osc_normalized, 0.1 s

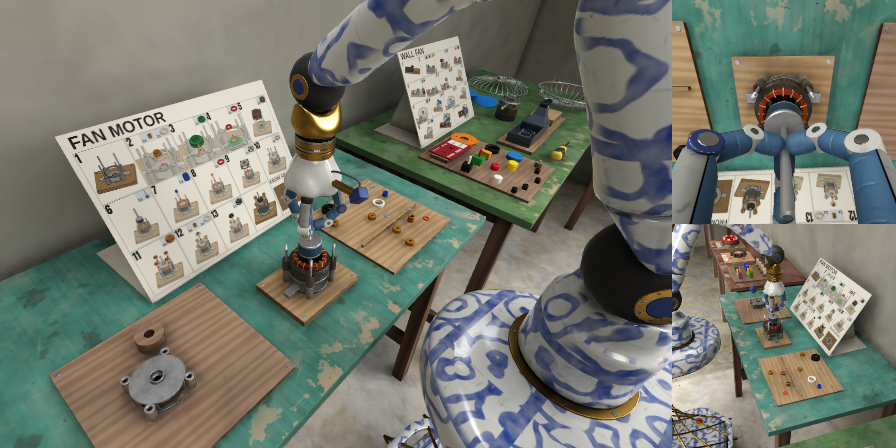R 460 138 132, 0 0 -100, 34 94 0, 2, tips 0 -8 132, 9 5 132, -8 5 132. Base. Camera 65 449 542, 58 -54 -62, -63 -77 8

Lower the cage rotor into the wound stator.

[0.000, 0.000, 0.000, 0.000, 0.000, 0.000, 0.98, 0.000, 0.000, 0.000, 0.000, 0.000, 0.000, 0.000, 0.000, 0.000, 0.000, 0.000, 0.000]
